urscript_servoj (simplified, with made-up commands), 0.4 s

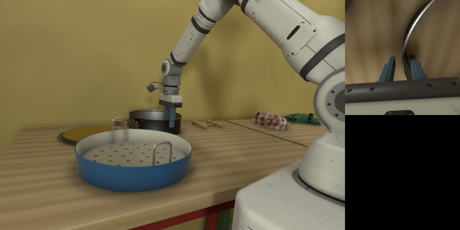R joints 5 42 90 0 48 -87, 650 -55 57, -1 0 -100, 99 -14 -1, 30. Torso joints 518. Camera -12 479 249, 76 -63 -18, -63 -77 6
servoj([0.0929, 0.7303, 1.5761, -0.0025, 0.8462, -1.5264])
rq_move(186)
set_torso([0.518])

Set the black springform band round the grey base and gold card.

servoj([0.0934, 0.7640, 1.5826, -0.0027, 0.8058, -1.5267])
rq_move(255)
